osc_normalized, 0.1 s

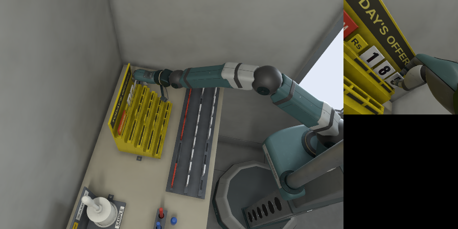R 532 666 200, 40 33 -85, 37 79 48, 0, tips 15 38 124, 16 54 126, 7 45 63. Base. Camera -200 691 1245, 45 -13 -88, -22 -98 3

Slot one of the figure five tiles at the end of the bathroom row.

[0.010, 0.003, -0.012, 0.031, -0.007, 0.000, 1.00, 0.000, 0.000, 0.000, 0.000, 0.000, 0.000, 0.000, 0.000, 0.000, 0.000, 0.000, 0.000]
